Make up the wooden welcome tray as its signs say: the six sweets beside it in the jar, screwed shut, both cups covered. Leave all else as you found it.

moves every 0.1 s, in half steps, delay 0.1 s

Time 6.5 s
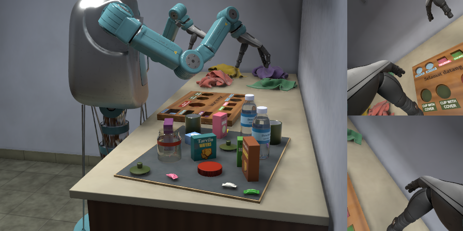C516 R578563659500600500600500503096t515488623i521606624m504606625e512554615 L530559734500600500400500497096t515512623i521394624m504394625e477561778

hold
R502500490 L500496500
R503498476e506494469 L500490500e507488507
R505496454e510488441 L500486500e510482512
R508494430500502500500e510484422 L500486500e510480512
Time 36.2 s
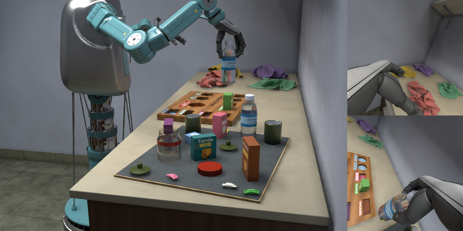C516 R552548629500600500595500531047t516513624i524575625m507575625e469536608 L507557840574557464456500410096t515512623i521394624m504394625e393558841

R529528603
R529528603
R527530604
R527530604500502500500
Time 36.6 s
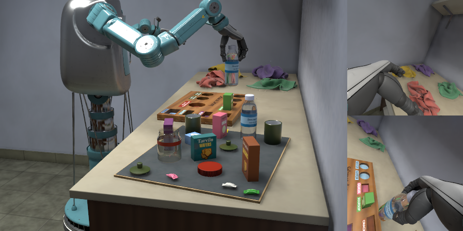C516 R558554650500600500595500531047t516513624i524575625m507575625e477542618 L507557840574557464456500410096t515512623i521394624m504394625e393558841

R527528604
R529528603
R529530603
R529530603500502500500
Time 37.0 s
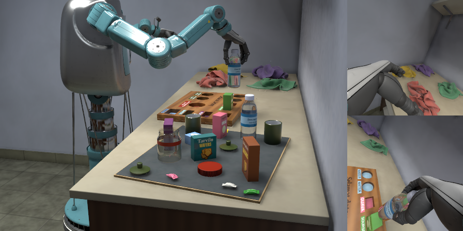C516 R564561673499600500595501530047t516513624i524575625m507575625e485545631 L507557840574557464456500410096t515512623i521394624m504394625e393558841

R527530604
R527528604
R527530604
R527530604
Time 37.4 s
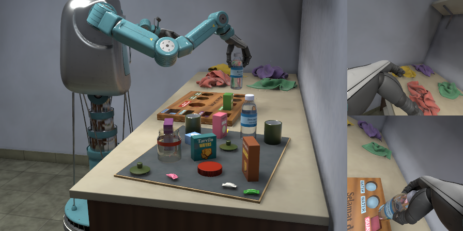C516 R570568695499600500596501529047t516513624i524575625m507575625e491546647 L507557840574557464456500410096t515512623i521394624m504394625e393558841

R526530602
R528530601501502497500
R526534593
R523536580
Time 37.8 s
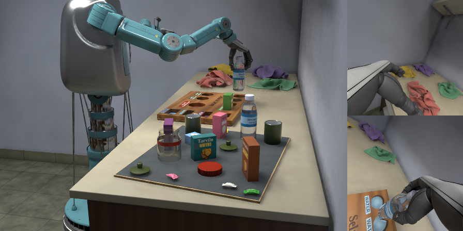C516 R575575716499600500596501529047t516513624i524575625m507575625e495544665 L507557840574557464456500410096t515512623i521394624m504394625e393558841

R515536553500500500500
R507530525t500517498i500492499m499492498
R503518507
R500506500
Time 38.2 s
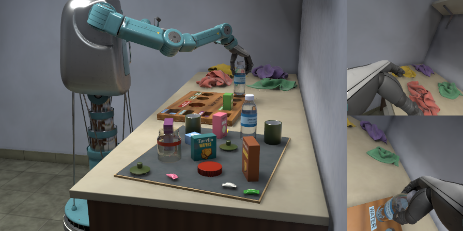C516 R578582726499600500596501529047t515513624i524575626m506575625e496540678 L507557840574557464456500410096t515512623i521394624m504394625e393558841

hold
hold
R500508500
R499516498
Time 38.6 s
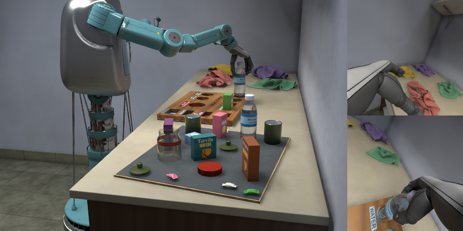C516 R578582726499600500596501529047t515513624i524575626m506575625e495541678 L507557840574557464456500410096t515512623i521394624m504394625e393558841

R499520498
R500520500
R500518500
R500514500
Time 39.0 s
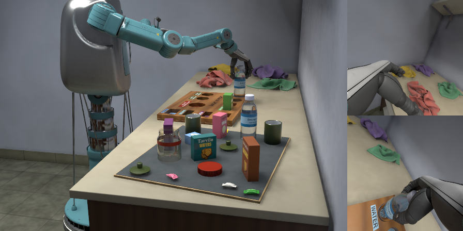C516 R578587726499600500596501529047t515513624i524575626m506575625e495542678 L507557840574557464456500410096t515512623i521394624m504394625e393558841

R500506500
hold
R500500500
hold
R500502500t501513499i499494499m500494499
Rt500504500i500498500m500498500
Rt500499500i500501500m500501500
